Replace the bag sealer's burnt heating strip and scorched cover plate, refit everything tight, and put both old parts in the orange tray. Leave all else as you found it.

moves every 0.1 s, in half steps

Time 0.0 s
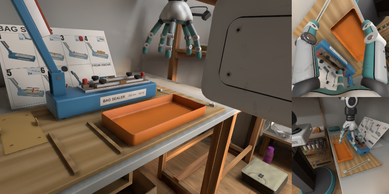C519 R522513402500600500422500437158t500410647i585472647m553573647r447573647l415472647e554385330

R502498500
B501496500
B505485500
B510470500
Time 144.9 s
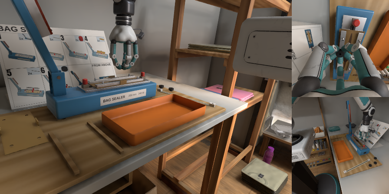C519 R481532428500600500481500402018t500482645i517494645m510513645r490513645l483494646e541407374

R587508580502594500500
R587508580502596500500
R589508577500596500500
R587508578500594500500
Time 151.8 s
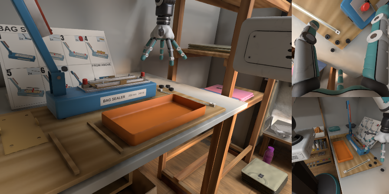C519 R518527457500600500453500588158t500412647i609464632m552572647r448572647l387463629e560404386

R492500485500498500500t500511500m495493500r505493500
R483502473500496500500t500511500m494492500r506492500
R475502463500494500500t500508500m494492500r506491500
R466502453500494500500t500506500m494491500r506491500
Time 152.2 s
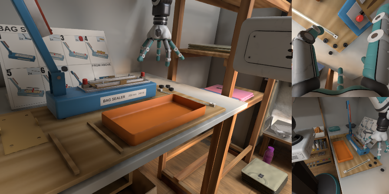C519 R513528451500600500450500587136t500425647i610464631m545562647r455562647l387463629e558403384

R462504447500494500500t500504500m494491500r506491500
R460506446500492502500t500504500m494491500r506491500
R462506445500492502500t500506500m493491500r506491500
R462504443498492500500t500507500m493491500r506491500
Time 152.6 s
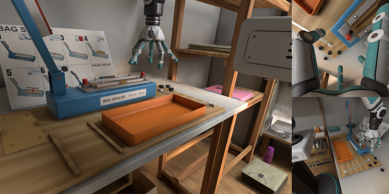C519 R505529439500600501446500584115t500431647i610464631m538551647r462551647l387463629e554401379

R462504443498492500500t500508500m493491500r507491500
R462506443500492500500t500508500m493491500r507491500
R462506445500492500500t500508500m493491500r507491500
R460504446500490500500t500508499m493491499r507491499
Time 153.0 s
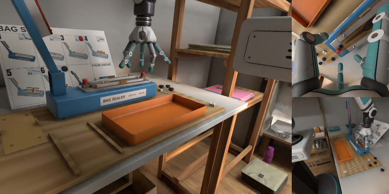C519 R496531427500600500441500580091t500441647i611464631m530541647r470541647l387463629e550400374

R462504445499492502500t500508500m493490495r507490495
R462504445499492502500t500509500m493490491r507490491
R462506447500492500500t500510500m494491489r506491489
R468508454500492500500t500511498m494492490r506492490
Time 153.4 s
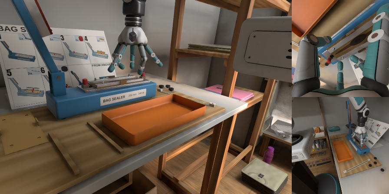C519 R487532416500600500436500577063t500452647i611464631m521529637r479529637l387463629e546400369

R475508463t500511494m494492494r506492494
R486506475t500511490m494492497r506492497
R492504485500498500500t500511488m494492499r506492499
Rt500510492m497495500r503495500
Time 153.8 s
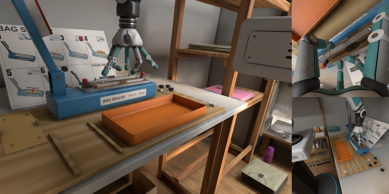C519 R484534411500600500434500575039t500467635i611464631m514520633r486520633l387463629e543401367

Rt500510496m498497500r502497500
Rt500508499
Rt500506500
Rt500494501m499499499r501499499
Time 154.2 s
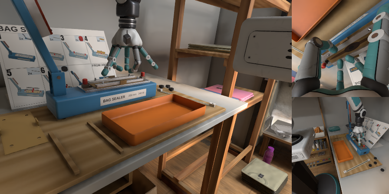C519 R484534411500600500434500575030t500476633i611464631m513518633r487518633l387463629e543401367

Rt500502500i503499497r501500500
Rt500503499
hold
hold
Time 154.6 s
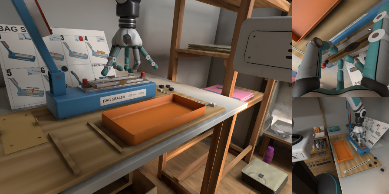C519 R484534411500600500434500575028t500478633i612463630m513517632r487518633l387463629e543401367

Rm500500501
hold
hold
R504498499
hold
R504498501
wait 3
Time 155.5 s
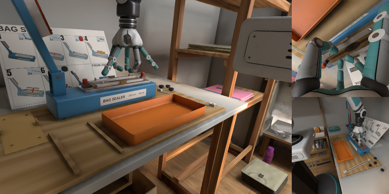C519 R484534411500600500434500575028t500478632i612463630m513517633r488518633l387463629e543401367

R502508500
R502520500499500502500
R502534500
R502540501
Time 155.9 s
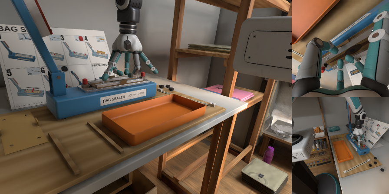C519 R484540411500600499434500575028t500478632i612463630m513517633r488518633l387463629e542403369

R502534500
R502522500
R504510499
hold
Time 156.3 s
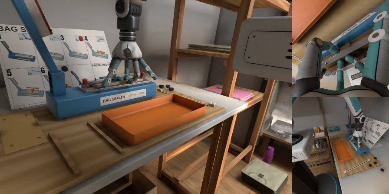C519 R484544411500600500434500575028t500478632i612463630m513517633r488518633l387463629e540406370

hold
Rt500502500i501500499m499498500r501498500
Rt500505500m497495500r503495500
hold
Rt500505500m496495499r503495499
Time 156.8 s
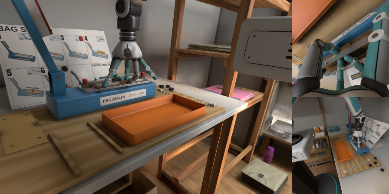C519 R484544411499600500434500575019t500482632i611464631m510514633r490514633l387463629e540406370

Rt500505500m496495499r503495499
Rt500499500m499499499r503496500
Rt500503498m498497498r502498498
Rt500509492i499500500m495493493r504493493l503501503
R502498500t500515488i496501503m493489490r507490489l506502505
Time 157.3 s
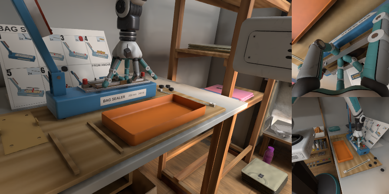C519 R484544411499600500434500575014t500484632i610464632m508512633r492512633l387463629e540406370

Rt500515488i494502505m492488489r507488489l507502506
Ri495502504l506502505
Ri497501502m494487490l506502505
Ri498501501l506502505
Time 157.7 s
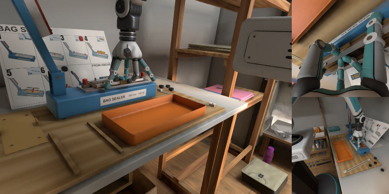C519 R484544411499600500434500575013t500484632i600467640m507512632r493512632l395466636e540406370

Rr505487490l506502504
hold
hold
R502490500t500515488i504499497m495486489l504502503
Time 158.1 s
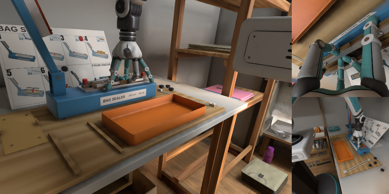C519 R484544411499600500434500575013t500484632i596469643m507512632r493512632l401468640e540406370

R502478500l506502503
R503458497
R504442493m496486489r504486490l502501501
R501438479500502500500l504501502
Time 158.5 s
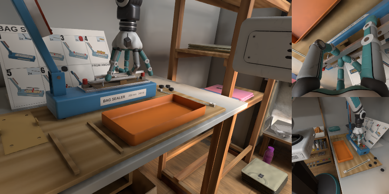C519 R484535410499600500434500575013t500484632i595469643m507512632r493512632l406470643e543402368

R498448459500504500500
R495470435500506500500
R491492414500508498500
R490508400500510498500
